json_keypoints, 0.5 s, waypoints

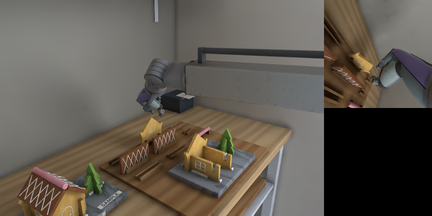R 929 -32 146, -3 -57 -82, 100 -3 -2, 9, tips 15 28 122, 15 67 123, 6 36 87, -9 32 78, -18 32 70. Base. Camera 362 629 506, 59 -72 -37, -78 -63 -2
{"arm": {"points": [932.9, 36.3, 244.7, 914.5, -31.9, 146.6, 943.4, -32.6, 146.0], "thumb": [15.1, 27.7, 122.4], "index": [15.2, 67.2, 122.8], "middle": [6.1, 36.2, 86.6], "ring": [-9.0, 31.6, 78.5], "little": [-17.9, 32.1, 69.8]}, "base": [0.0, 0.0, 0.000]}

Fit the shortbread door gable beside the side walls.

{"arm": {"points": [960.9, 31.1, 234.2, 946.2, -37.6, 135.8, 974.6, -37.9, 136.0], "thumb": [15.5, 27.7, 121.9], "index": [15.0, 67.7, 123.0], "middle": [6.6, 35.7, 86.5], "ring": [-8.7, 30.6, 77.1], "little": [-17.7, 32.1, 70.5]}, "base": [0.1, 0.0, 0.000]}
